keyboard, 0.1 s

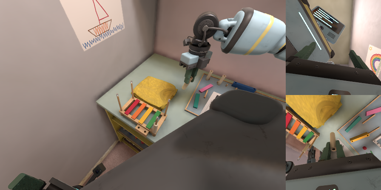R 204 341 376, 2 99 -14, 90 4 44, 17. L -145 245 -10, 17 -98 10, -93 -13 35, 110. Base. Head -30 50. Camera 550, 0 76 64, 100 0 0

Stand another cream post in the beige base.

R> a15 r9 s14 k2 e8 x17
